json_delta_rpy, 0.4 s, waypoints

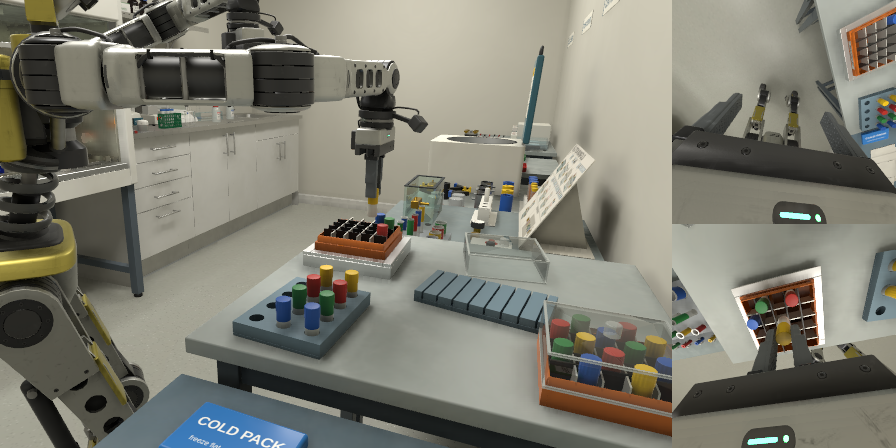R 552 -256 146, 0 0 -100, -78 -62 0, 20. L 402 27 326, 0 0 -100, 0 -100 0, 110. Base. Camera 25 -983 337, 50 82 -28, 86 -51 3

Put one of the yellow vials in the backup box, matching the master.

{"right": {"position": {"x": 5.9, "y": 1.5, "z": -3.0}, "rotation": {"roll": 0.0, "pitch": -0.1, "yaw": 0.2}, "grip": 0.14}, "left": {"position": {"x": 0.4, "y": 0.7, "z": 0.1}}, "base": {"forward": 0.7, "left": 0.0, "turn_left": 0.0}}
